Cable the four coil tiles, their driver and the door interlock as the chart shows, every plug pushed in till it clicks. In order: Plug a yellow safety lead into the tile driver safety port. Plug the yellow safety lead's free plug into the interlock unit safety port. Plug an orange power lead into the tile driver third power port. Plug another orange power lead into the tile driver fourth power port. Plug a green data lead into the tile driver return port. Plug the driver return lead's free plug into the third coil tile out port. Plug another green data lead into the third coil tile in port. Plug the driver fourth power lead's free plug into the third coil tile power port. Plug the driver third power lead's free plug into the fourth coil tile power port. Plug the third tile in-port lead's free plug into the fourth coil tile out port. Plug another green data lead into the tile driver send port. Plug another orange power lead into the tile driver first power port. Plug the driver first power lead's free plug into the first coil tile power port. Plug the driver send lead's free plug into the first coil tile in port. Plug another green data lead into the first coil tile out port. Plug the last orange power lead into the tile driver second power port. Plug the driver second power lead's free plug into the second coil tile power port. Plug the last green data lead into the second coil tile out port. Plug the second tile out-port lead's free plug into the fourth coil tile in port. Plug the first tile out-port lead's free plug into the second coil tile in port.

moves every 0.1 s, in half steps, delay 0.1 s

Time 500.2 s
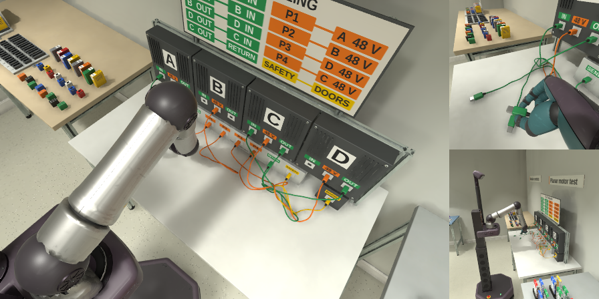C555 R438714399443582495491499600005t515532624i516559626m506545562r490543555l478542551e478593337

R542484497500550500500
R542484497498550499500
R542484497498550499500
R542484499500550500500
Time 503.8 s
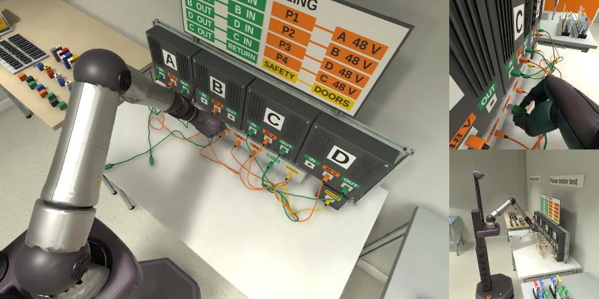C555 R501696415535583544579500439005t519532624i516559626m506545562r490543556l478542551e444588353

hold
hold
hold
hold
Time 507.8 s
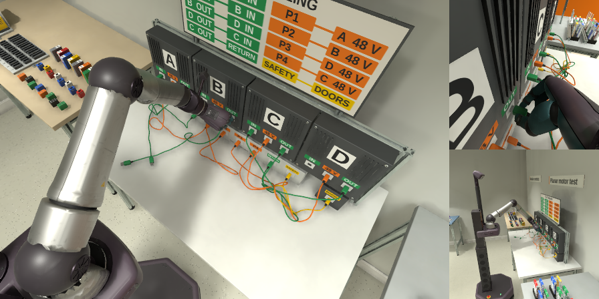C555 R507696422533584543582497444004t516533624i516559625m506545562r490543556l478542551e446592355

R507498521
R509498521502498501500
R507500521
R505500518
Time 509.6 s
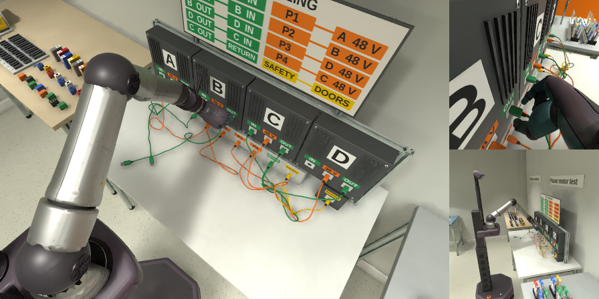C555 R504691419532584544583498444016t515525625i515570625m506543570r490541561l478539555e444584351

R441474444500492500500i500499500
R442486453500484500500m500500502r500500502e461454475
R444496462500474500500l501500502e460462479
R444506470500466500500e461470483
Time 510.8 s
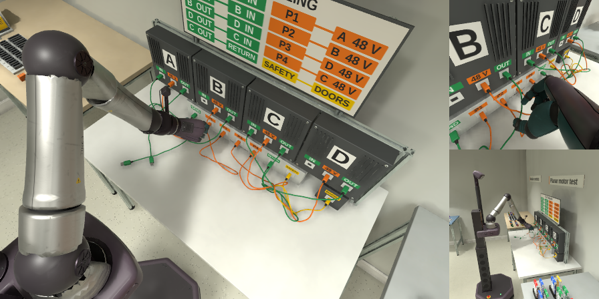C555 R478693407507583555600498491016t515525625i515569625m506543574r490540566l479539559e431572345

R457522490499458502500
R457520490499458502500
R457520492502458501500
R457520492502458501500
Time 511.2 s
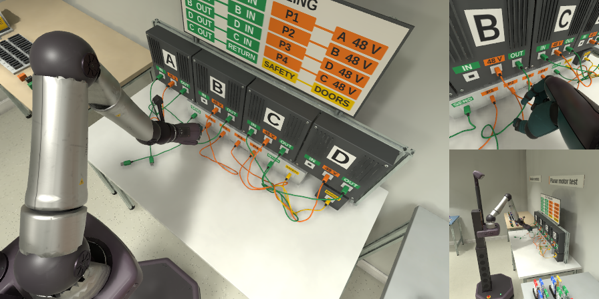C555 R471696406494584554599498513016t515525625i515569625m506543574r490540566l479539559e436573344

R457520492502458501500
R456518494501458502500
R454518494501456502500
R456518494501456502500
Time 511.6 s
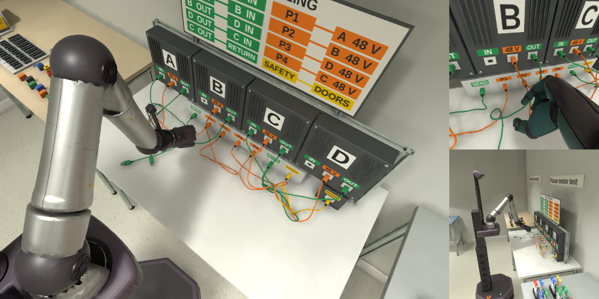C555 R463700405482583552594498535016t515525625i515569625m506543574r490540566l479539559e444574344

R457520492502458501500
R457520492502458501500
R457520492500458500500
R457520492499458502500
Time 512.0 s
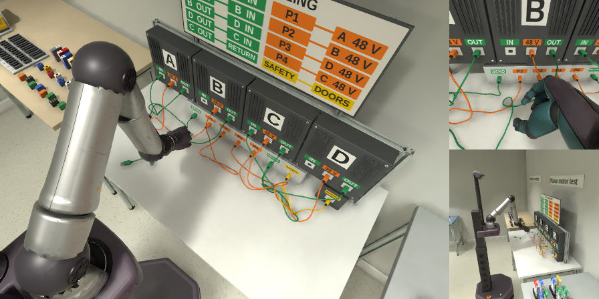C555 R456703404470583547583499556016t515525625i515569625m506543574r490540566l479539559e451577343

R456520494499458502500
R458520495501458502500
R458520495501458502500
R458520495501458502500
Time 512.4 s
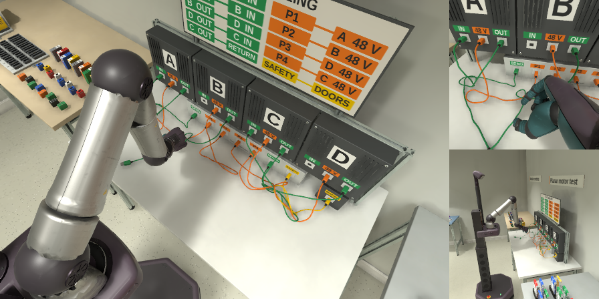C555 R448706403459583538568499573016t515525625i515569625m506543574r490540566l479539559e458581343

R456518494500458500500
R456518494500458500500
R456518494500458500500
R456520494499458502500e536530497
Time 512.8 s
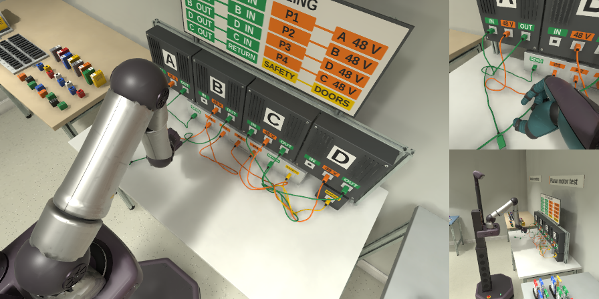C555 R441710402452583528549499587016t515525625i515569625m506543574r490540566l479539559e464584342

R455520496501458502500
R455520496499458502500
R455520496499458502500
R456520494500458500500
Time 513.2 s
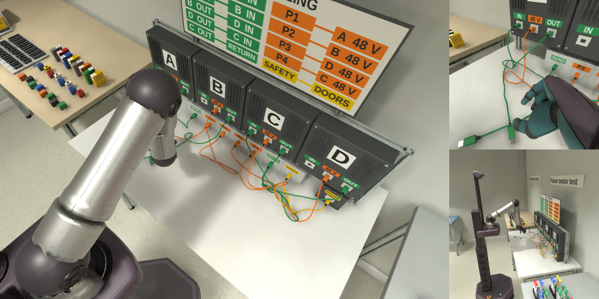C555 R434713402446583516528500596016t515525625i515569625m506543574r490540566l479539559e470590342

R455520496500458500500
R455520496502458501500
R454520496500458500500
R452520495499456502500
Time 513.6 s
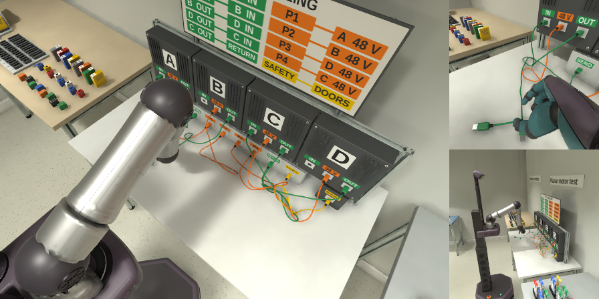C555 R426717401443582503505500600016t515525625i515569625m506543574r490540566l479539559e475596342

R448524494499454502500
R444528493500452500500
R446534492500458500500
R451534491500466500500
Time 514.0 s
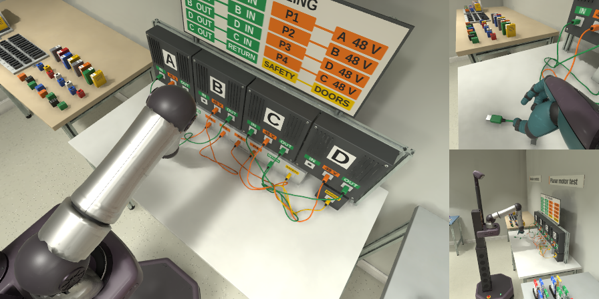C555 R418721400444582489481500598016t515525625i515569625m506543574r490540566l479539559e471601347

R461532489500478500500
R472526490
R483516493500494500500
R491508495
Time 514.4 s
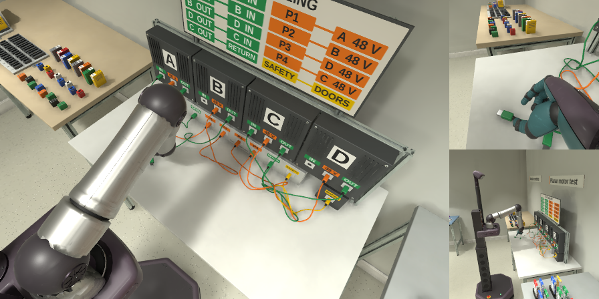C555 R412726398446582482469501595016t515525625i515569625m506543574r490540566l479539559e468605351

hold
hold
hold
R489518493500504500500
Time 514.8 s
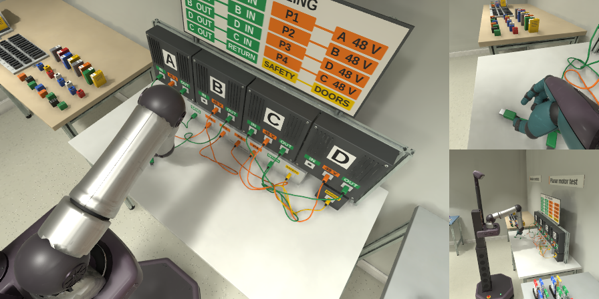C555 R411727398446582481468501595016t515525625i515569625m506543574r490540566l479539559e467606351

R476538489501506502500
R469552485501506502500
R468550487
R476534489
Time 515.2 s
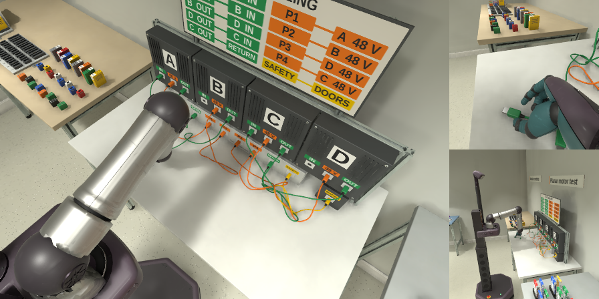C555 R407733397445582483470500596016t515525625i515569625m506543574r490540566l479539559e470613352

hold
hold
hold
hold
Rt499506500i499496500
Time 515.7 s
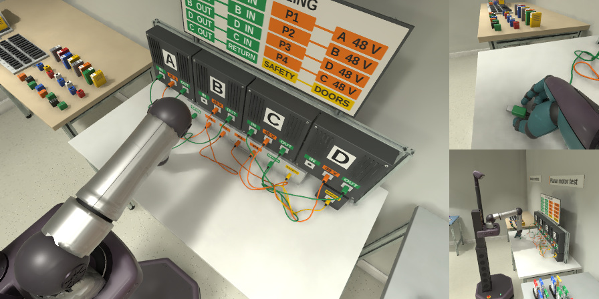C555 R406736396445582483471500596015t516526625i515569625m506543574r490540566l479539559e470616352

hold
Rt499506500i500495500
R501500498t499506499i501495500
Rt499506499i501495500
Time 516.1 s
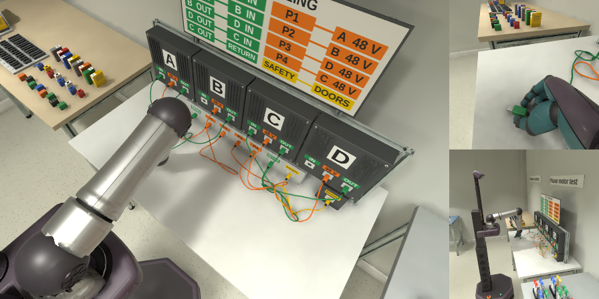C555 R406736396445582483471500596007t516531625i515564625m507543574r490540566l479539559e470616352

Rt499506499i501495500
R501500498t499503499i500497499
Rt499510497i501490497m500500498r500500498l500500499
Rt500517494i502483494m500500497r500500497l501500497
